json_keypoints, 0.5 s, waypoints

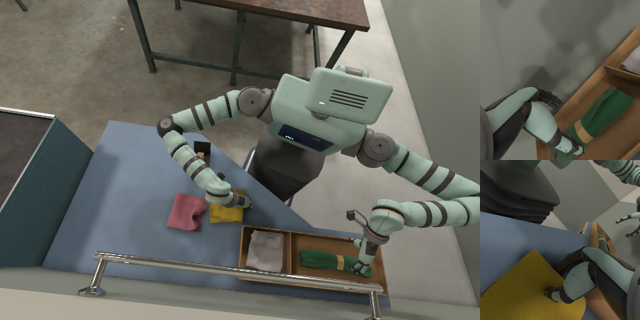R 422 -122 15, 0 -3 -100, -26 96 -3, 29, tips 13 18 105, 18 60 105, 4 61 105. L 462 274 142, 0 0 -100, -96 -27 0, 74, tips 13 4 104, 18 -82 106, 4 -83 105. Base. Camera 658 -135 875, -44 -7 -90, -37 92 11
{"right": {"points": [421.7, -119.2, 134.6, 428.8, -146.1, 15.2, 415.8, -98.4, 14.0], "thumb": [12.9, 18.4, 104.7], "index": [17.5, 60.4, 105.3], "middle": [3.7, 60.6, 105.3]}, "left": {"points": [461.8, 274.4, 261.9, 416.2, 261.7, 142.0, 506.8, 286.9, 141.8], "thumb": [12.7, 4.1, 104.4], "index": [18.3, -82.3, 105.5], "middle": [3.7, -82.6, 105.4]}, "base": [0.0, 0.0, 0.000]}

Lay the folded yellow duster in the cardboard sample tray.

{"right": {"points": [425.0, -132.1, 133.2, 429.5, -147.1, 12.4, 418.4, -106.6, 14.3], "thumb": [12.8, 21.7, 104.3], "index": [17.5, 56.2, 105.3], "middle": [3.6, 56.9, 105.3]}, "left": {"points": [461.9, 274.6, 262.1, 416.3, 261.9, 142.2, 507.0, 287.1, 142.0], "thumb": [13.2, 3.6, 104.5], "index": [18.2, -82.3, 105.5], "middle": [3.9, -83.0, 105.4]}, "base": [0.1, 0.2, 0.000]}
